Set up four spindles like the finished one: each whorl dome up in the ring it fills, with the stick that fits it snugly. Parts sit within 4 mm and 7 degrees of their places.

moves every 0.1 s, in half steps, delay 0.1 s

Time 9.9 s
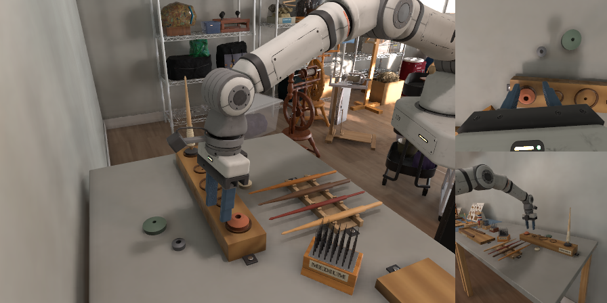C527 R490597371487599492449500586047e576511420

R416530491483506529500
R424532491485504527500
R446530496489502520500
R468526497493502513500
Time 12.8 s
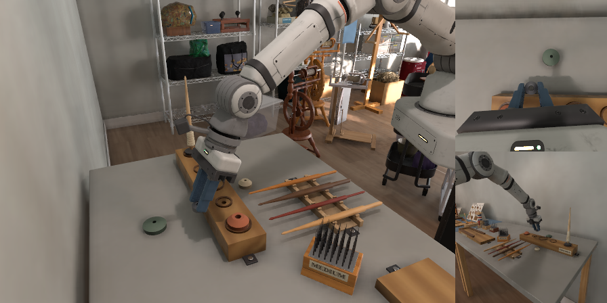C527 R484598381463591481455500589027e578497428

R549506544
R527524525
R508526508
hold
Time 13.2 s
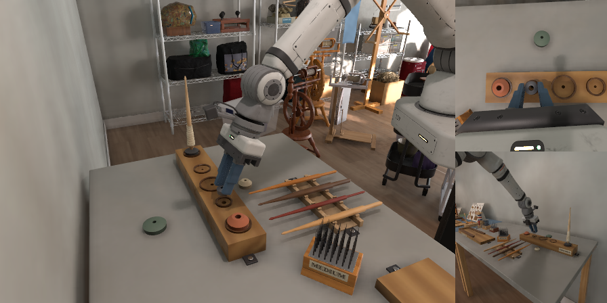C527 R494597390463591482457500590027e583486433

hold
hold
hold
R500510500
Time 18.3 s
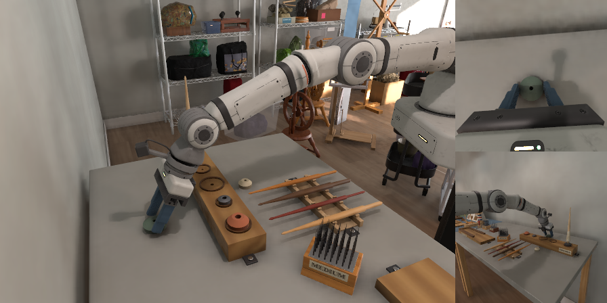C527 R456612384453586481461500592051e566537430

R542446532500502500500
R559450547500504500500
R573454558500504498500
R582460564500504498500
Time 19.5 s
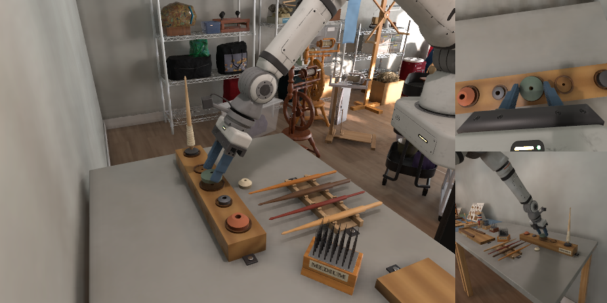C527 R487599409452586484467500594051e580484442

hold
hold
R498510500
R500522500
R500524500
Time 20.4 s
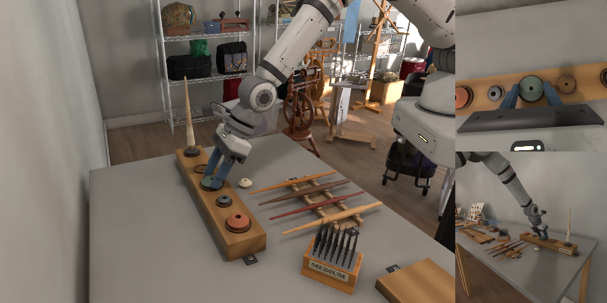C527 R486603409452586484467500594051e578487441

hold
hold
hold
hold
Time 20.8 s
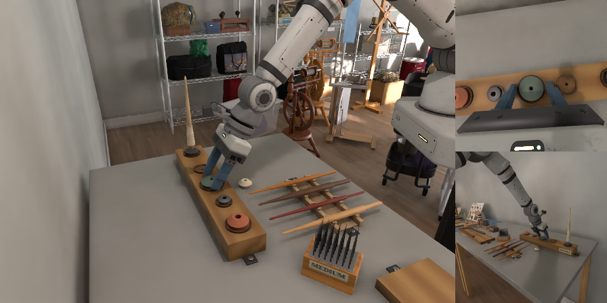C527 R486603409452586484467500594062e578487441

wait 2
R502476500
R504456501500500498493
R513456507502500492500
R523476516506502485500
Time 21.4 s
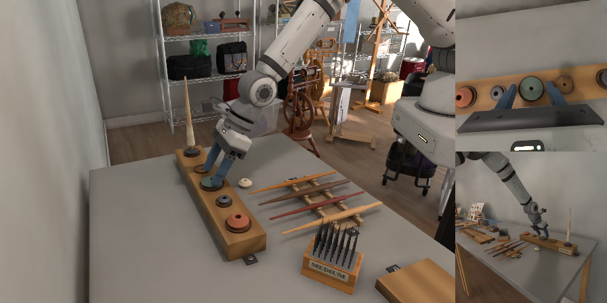C527 R487599409452586484467500595062e580484442

R537498527510502476500
R548514532512502468500
R555524536511502462500
R555530537511504462500
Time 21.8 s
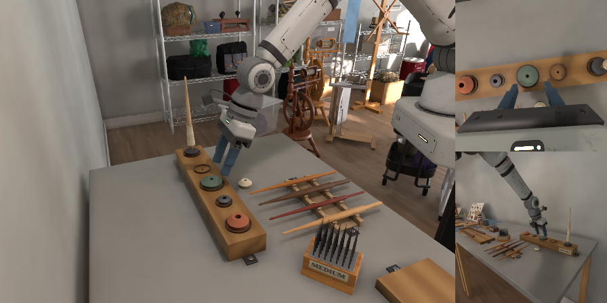C527 R494597414466593489468499595055e581482443

R555532537511504463500
R551532535510504465500
R539530526508502473500
R525526516506502483500
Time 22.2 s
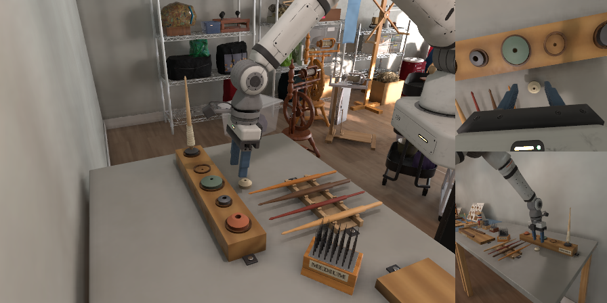C527 R505603422491600497471500596055e579485445

R513516507502500490500
R506506501501500496500
hold
hold
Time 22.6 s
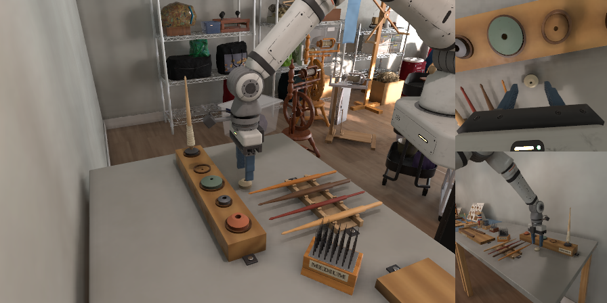C527 R508607424500600500471500596055e577488445

hold
hold
R500518500500500500492
R500536500
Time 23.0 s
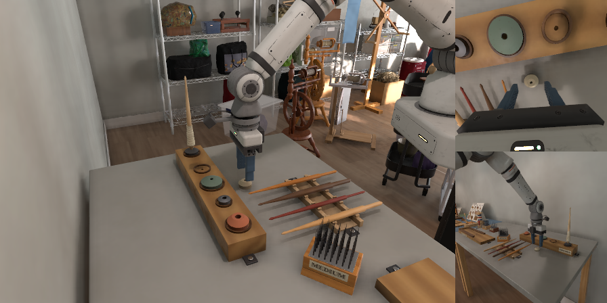C527 R508607424500600500471500596055e577488445

R500542500
R500532500
R500518500
hold
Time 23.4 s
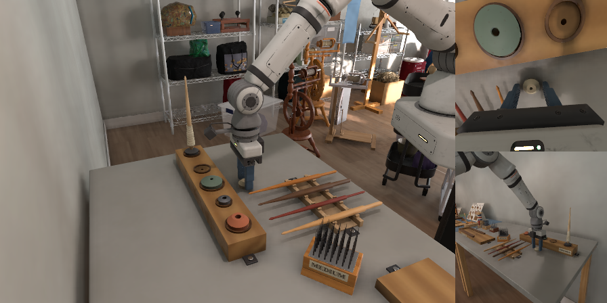C527 R508615424500600500471500596047e574492444

hold
R502498500500500500460
R502498500500500500460
R500498500500500500460
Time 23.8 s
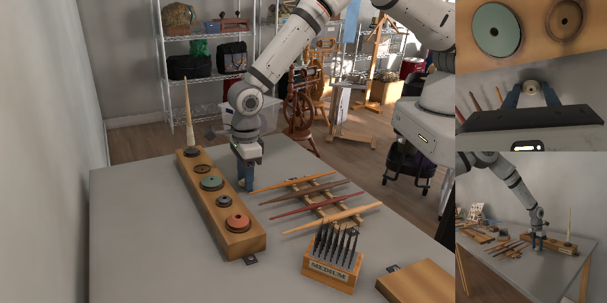C527 R508615424500600500471500596047e574493444

R500500500500500500460
R500500500500500500465
hold
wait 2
R500476500
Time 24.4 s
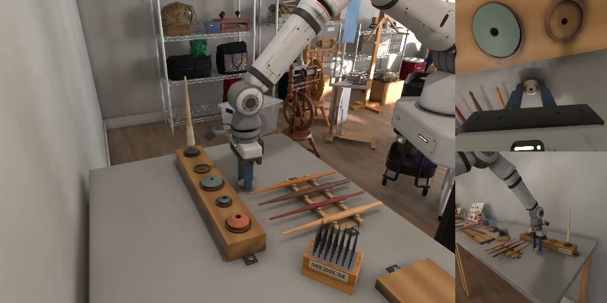C527 R508615424500600500471500596035e574493444

R493450503
R471426508500502500500
R446424512500504500500
R418434516500506500500
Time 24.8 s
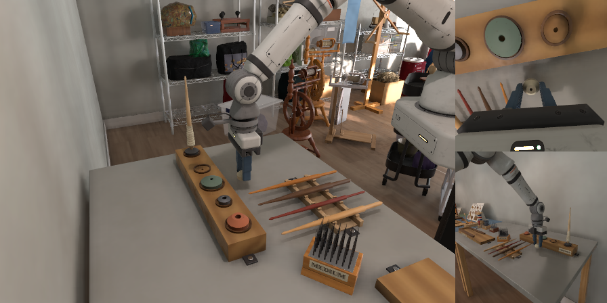C527 R506607424499600500472500596035e576489445

R406450517500508500500
R405472513500506500500
R416492509500504500500
R443516505
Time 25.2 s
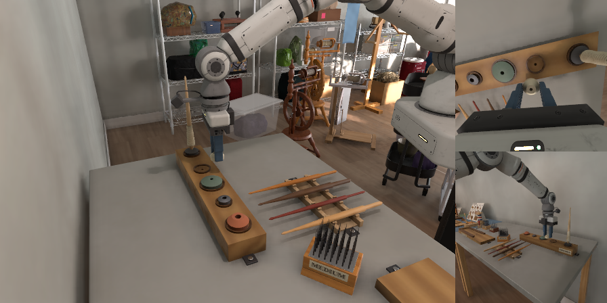C527 R488596427500600500476500597035e570498448

R472528504500502502500
R492522500
R498508500
hold
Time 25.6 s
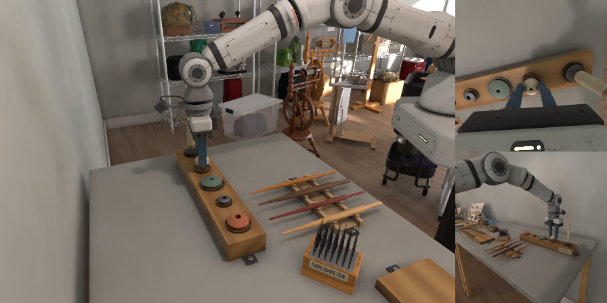C527 R480600428500600500478500597035e566509448

hold
hold
R500510500
R500520500
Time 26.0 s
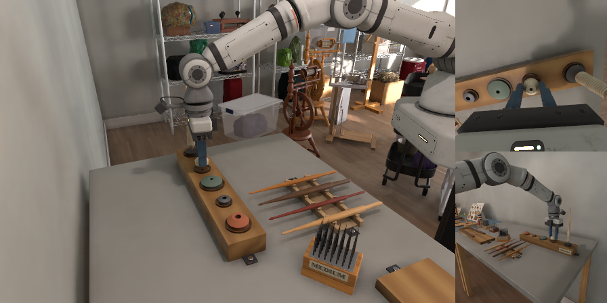C527 R480600428499600500477500597035e566509448

R500524500
R500516500
hold
R500502500500500500512
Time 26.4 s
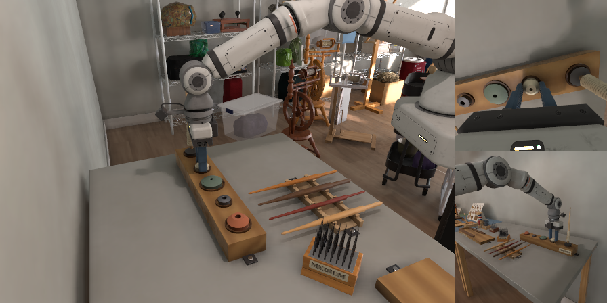C527 R480604428499600500477500597035e565511448

hold
hold
R502500500
hold
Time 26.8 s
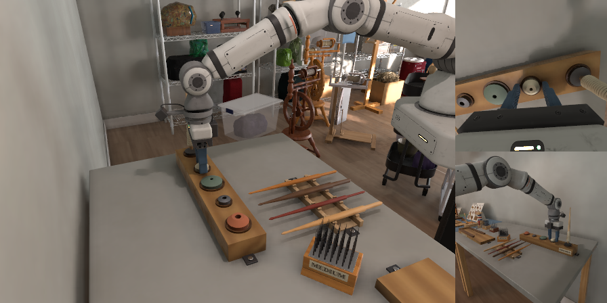C527 R480604428500600500477500597047e565511448

hold
hold
R502476499
R507456496500500498486
R530452484502498492500
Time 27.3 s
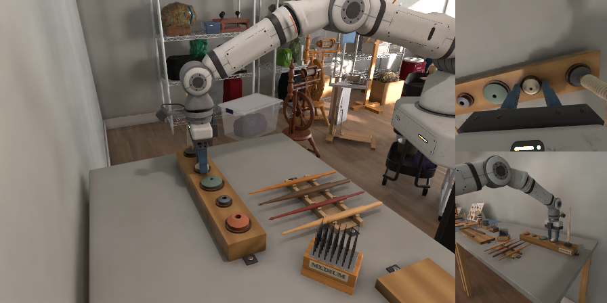C527 R480603428500600500477500597047e565510448

R556466470501498486500
R584480456503496478500
R602490452504496474500
R610498452505496470500
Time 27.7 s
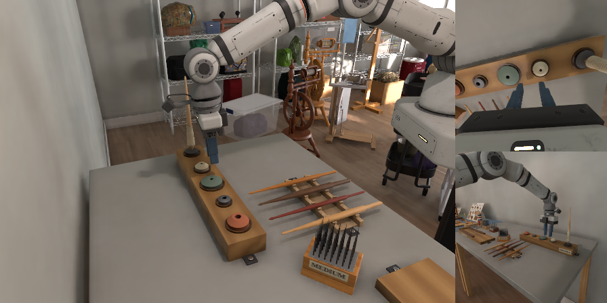C527 R490596422509600501476501597033e569502445

R613500455505496470500
R615504457507494469500
R616504459507494469500
R614508459509494469500
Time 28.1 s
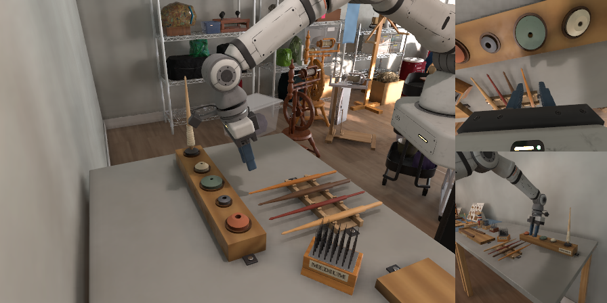C527 R513596413528596505473502596033e574495438

R614510461509492471500
R614516461511492472500
R610518462511492472500
R603526463510492474500
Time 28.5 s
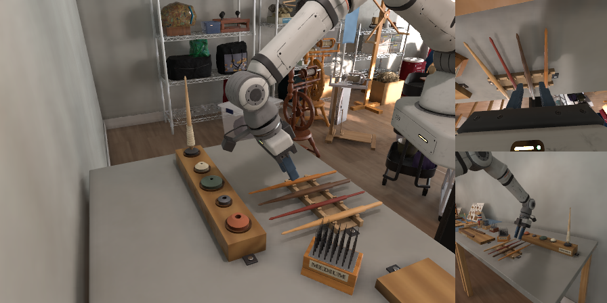C527 R537598405546588514469502595033e579493431

R590534466510492476500
R565536476508494483500
R534534487506496491500
R513520497
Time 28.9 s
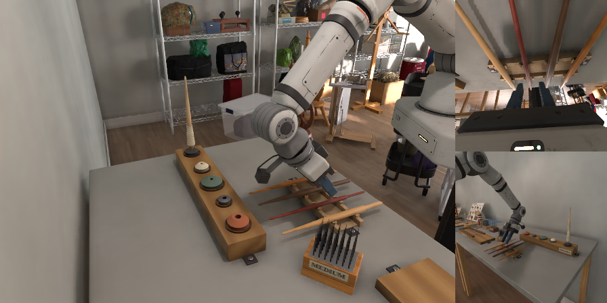C527 R555604398558578522464500593033e581497422

R504508499
hold
hold
hold
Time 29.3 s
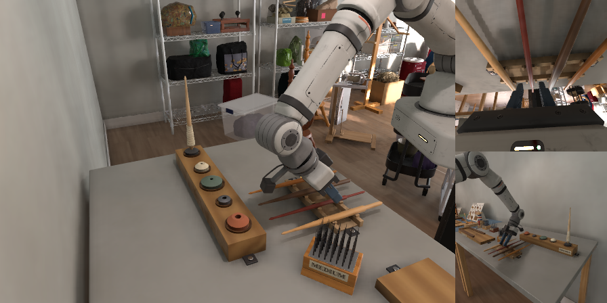C527 R557607398559577524463500593033e581499421

R500514502500500500487
R500530502
R500534500
R498526500
R500514500
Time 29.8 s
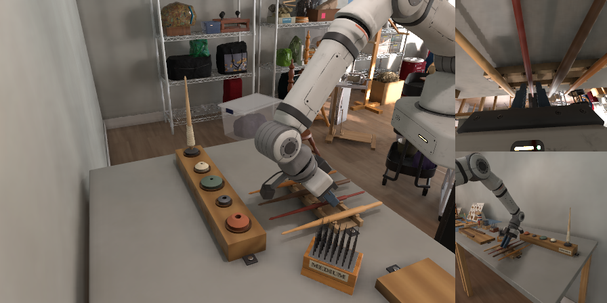C527 R557611398560577524463500593020e580502420

hold
hold
R502498500500500500481
hold
hold
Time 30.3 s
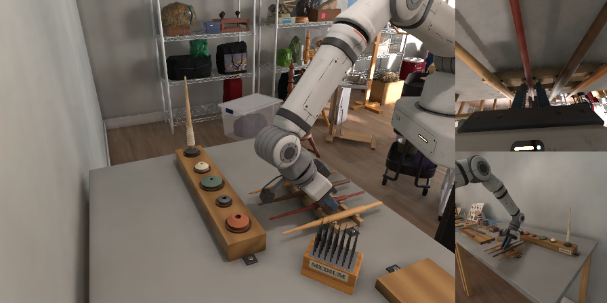C527 R557613398559577524463500593020e579503420

hold
hold
hold
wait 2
R493478503497500503500
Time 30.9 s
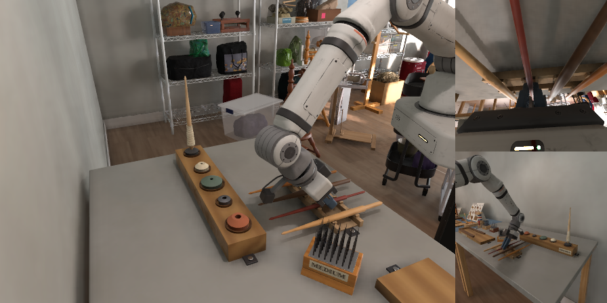C527 R557613398559577524463500593009e580503420

R485458505496502507500
R466444513494504519500
R450446521491504529500
R437448524490504535500
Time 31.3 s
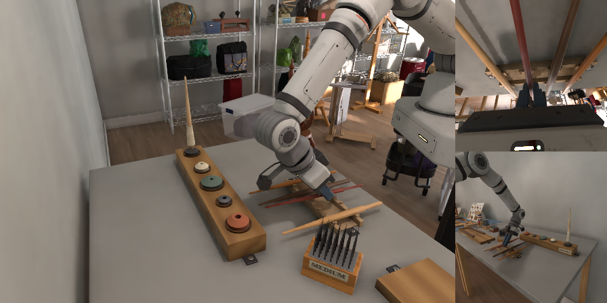C527 R554606399555581521464500593009e581496423

R434454526489506537500
R432458525489506537500
R432462525489504537500
R432464525489504537500
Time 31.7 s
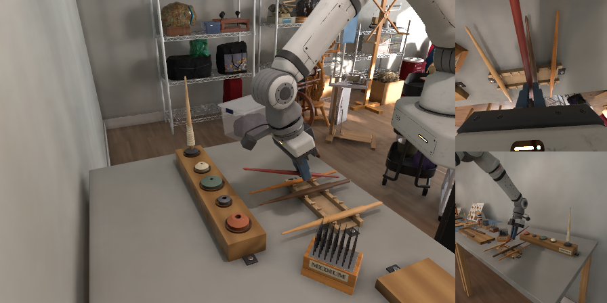C527 R540597404533593512468499595009e585483431

R435466524489504537500
R434466526489504538500
R434468526489502538500
R432470525489502538500
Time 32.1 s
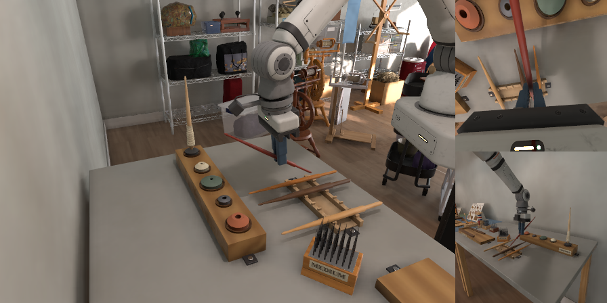C527 R526590409508600504471498596009e590475438

R432470525491502537500
R434470526491504537500
R435472524489502538500
R434472526489502538500
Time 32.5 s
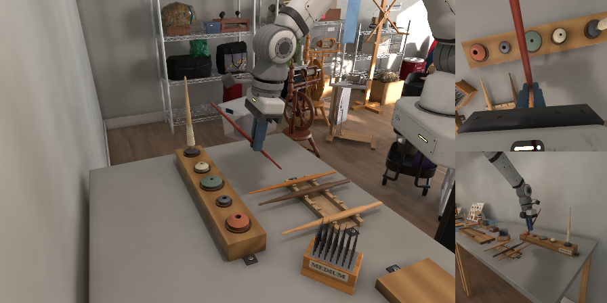C527 R512583414482598497473498596009e593469443

R434472526489502538500
R432472525489500538500
R434474526489500537500
R434474528489500537500
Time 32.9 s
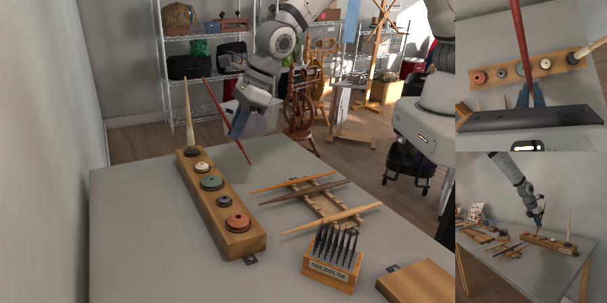C527 R498578419456589490475499597009e594467448

R436476528489500537500
R438482527491500537500
R443488524490500535500
R457500519492498525500
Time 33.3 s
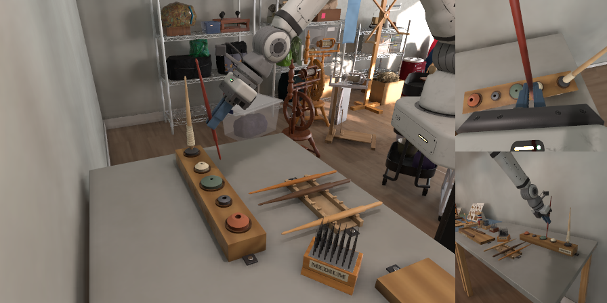C527 R485573425435574484475499597009e592468452

R473510512494498515500
R486508505498500508500
hold
hold
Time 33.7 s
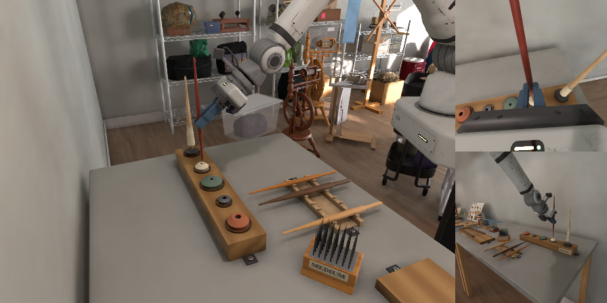C527 R478574427426564480474500597009e588471454

hold
hold
R500510500
R500518500
R500524500
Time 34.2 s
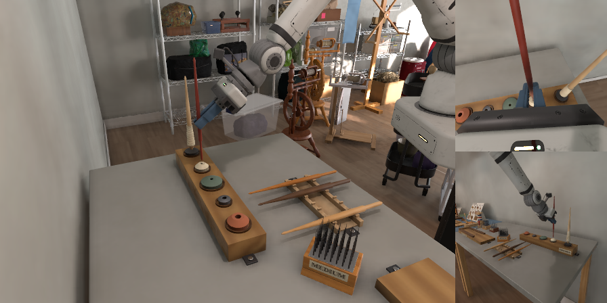C527 R478574427426564480474500597009e588471454

R500522500
R502526500
R502530500
R500538500
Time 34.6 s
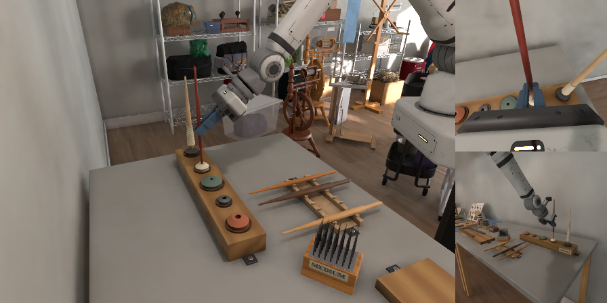C527 R478579427426564480474500597009e585474453

R500542500
R500540500
R500528500500500502500
R502514500
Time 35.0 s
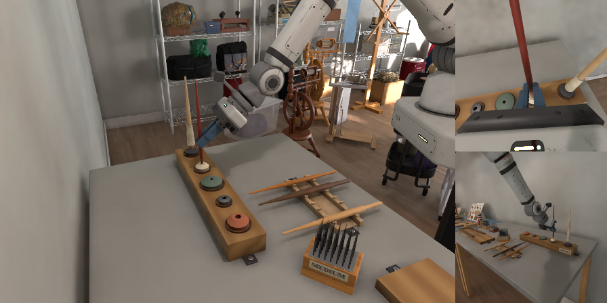C527 R478588427426564480474500597009e582479452

R502504500
hold
hold
R500500500500500500512
hold
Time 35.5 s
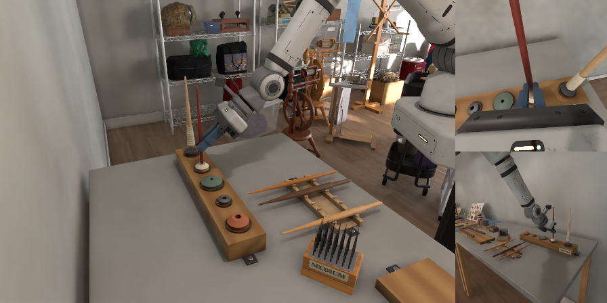C527 R479590428426564480474500597009e581480452

hold
hold
hold
hold
R523498505499500498512
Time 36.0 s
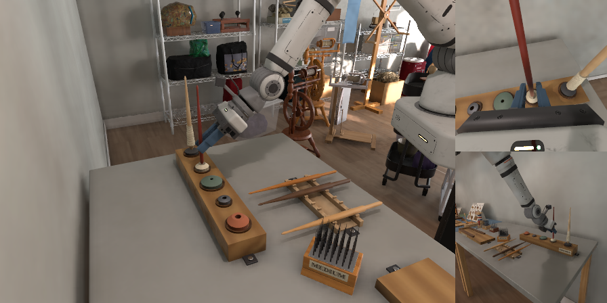C527 R479590428426564480474500597021e581480452

R549496511499500496500
R565496511503500488500
R567500505507500477500
R562506498512500468500
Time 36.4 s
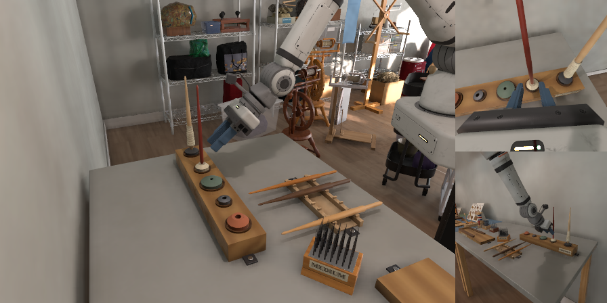C527 R488589429429568481474500597033e584475453

R559508495513498464500
R555510492513498462500
R553510492513498460500
R554510490513498460500
